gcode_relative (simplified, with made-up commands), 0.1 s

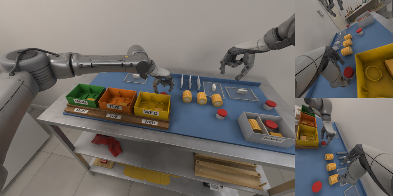R 584 -336 216, 0 0 -100, 82 57 0, 27, tips 14 21 134, 16 81 135, 7 47 80, -11 43 71. L 654 -87 69, 2 -8 -100, -22 97 -9, 34, tips 13 -16 134, 16 -86 135, 7 -47 81, -11 -44 72. Base. Head 0 42. Camera 139 -2 487, 74 0 -67, 0 -100 0

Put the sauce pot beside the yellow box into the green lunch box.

T2 G91 G1 X0.0 Y-1.0 Z-4.0 A0.0 B0.0 C0.0 S33.9
